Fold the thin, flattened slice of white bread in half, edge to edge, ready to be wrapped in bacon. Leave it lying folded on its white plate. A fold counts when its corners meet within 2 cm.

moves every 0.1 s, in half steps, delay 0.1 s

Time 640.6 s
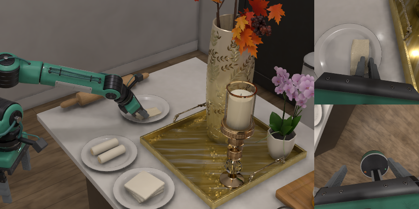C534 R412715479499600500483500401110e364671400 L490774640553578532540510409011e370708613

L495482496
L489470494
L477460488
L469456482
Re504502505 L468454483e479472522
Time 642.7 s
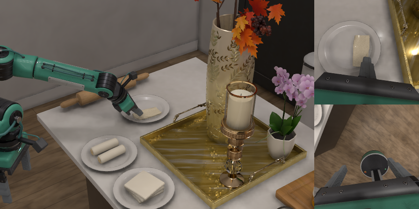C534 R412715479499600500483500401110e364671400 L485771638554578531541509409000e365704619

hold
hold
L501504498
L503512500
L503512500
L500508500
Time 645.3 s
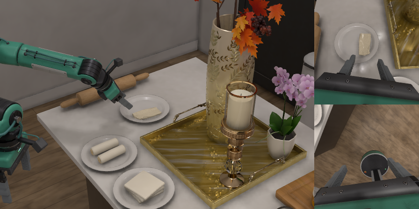C534 R412715479499600500483500401110e364671400 L472754633554578531541508409060e352697630

hold
hold
hold
hold
hold
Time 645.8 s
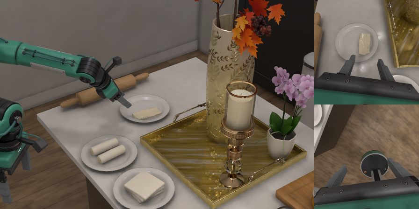C534 R412715480499600500483500401110e364671400 L472753633554578531541508409060e351697631

L497498498
hold
hold
hold
hold
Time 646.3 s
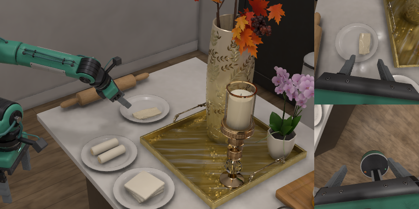C534 R412715479499600500483500401110e364671400 L472753633554578531541508409060e351697631

done
